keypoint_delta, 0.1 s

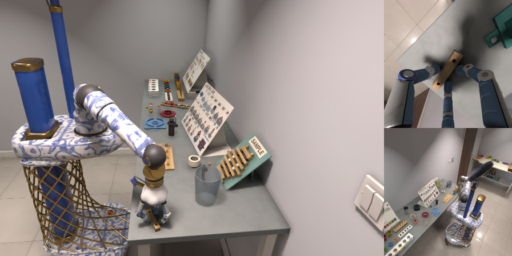R -94 680 645, -1 100 0, 87 1 49, 35, tips 0 -27 146, 22 13 145, -21 12 145. Base. Camera 701, 2 45 89, 100 -5 0

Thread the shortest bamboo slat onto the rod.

R500508500496500497504501502t500499501i502501501m496502502
